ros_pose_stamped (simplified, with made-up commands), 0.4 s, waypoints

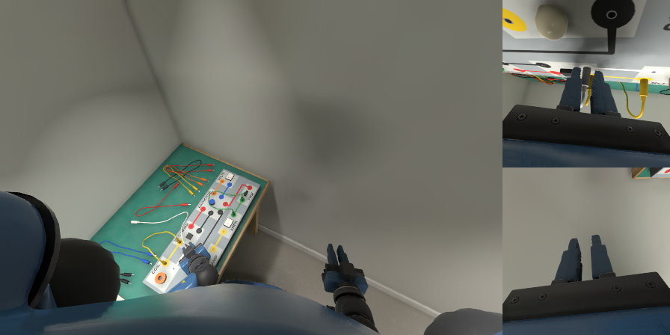R 284 -216 255, 87 0 -49, 0 100 0, 18. L 255 286 61, 45 57 -69, -79 61 0, 18. Base. Camera 101 11 900, 57 9 -82, 16 -99 0
right_pose: {position: {x: 0.2836, y: -0.2158, z: 0.2551}, orientation: {x: 0.000, y: 0.862, z: 0.000, w: 0.507}}
right_gripper: {position: 0.0184}
left_pose: {position: {x: 0.2555, y: 0.2863, z: 0.0610}, orientation: {x: -0.404, y: 0.825, z: 0.174, w: 0.356}}
left_gripper: {position: 0.0184}
base: {forward: 0.0000, left: 0.0000, turn_left: 0.000}

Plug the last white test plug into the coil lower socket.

right_pose: {position: {x: 0.2836, y: -0.2157, z: 0.2551}, orientation: {x: 0.000, y: 0.862, z: 0.000, w: 0.507}}
left_pose: {position: {x: 0.2529, y: 0.2805, z: 0.1099}, orientation: {x: -0.350, y: 0.852, z: 0.219, w: 0.322}}
base: {forward: 0.0001, left: -0.0002, turn_left: 0.000}
